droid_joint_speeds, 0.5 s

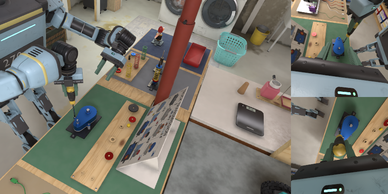R joints 113 21 -93 108 -81 89 -42, 391 -45 223, 2 -2 -100, 79 62 0, 32. L joints 69 31 -36 96 -78 89 -44, 468 89 269, -13 -78 -61, -99 16 -1, 55. Torso joints 497. Base. Camera 841 -521 884, -17 68 -71, 91 39 16

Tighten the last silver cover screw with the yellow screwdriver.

[-0.09, 0.00, 0.09, -0.01, -0.06, 0.07, -2.00, 1.00, -0.01, 0.00, 0.00, -0.01, 0.00, 0.00, -0.01, 0.50, 0.002, 0.000, 0.000, 0.000]
